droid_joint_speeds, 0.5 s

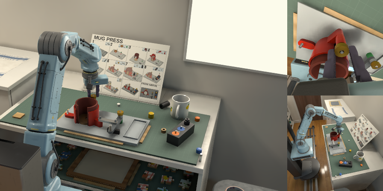R joints -7 25 -6 96 -17 69 -53, 562 20 977, 0 -1 -100, 56 -83 0, 26. Torso joints 442. Base. Camera -823 -572 1762, 86 22 -46, 27 -96 5

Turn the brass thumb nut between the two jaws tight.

[-0.29, 0.08, -0.42, -0.08, 0.22, 0.06, 1.40, 0.71, 0.001, 0.000, 0.000, 0.000]
